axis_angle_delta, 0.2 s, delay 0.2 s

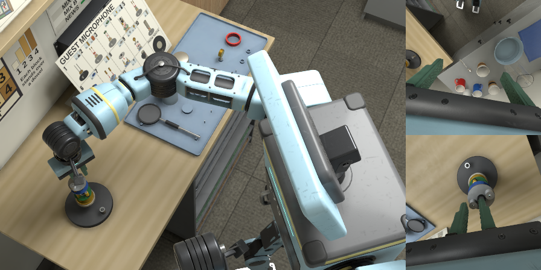R 581 -293 202, 0 -1 -100, 91 41 0, 21. L 336 144 454, 0 0 -100, 0 100 0, 110. Base. Camera 388 359 1464, -12 -48 -87, -97 24 1

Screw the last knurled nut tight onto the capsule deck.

right position: 0.0 0.0 -0.1; rotation: 0.00 0.01 1.00 19.1
left position: 0.0 0.0 0.0
base: 0.0 0.0 0.0
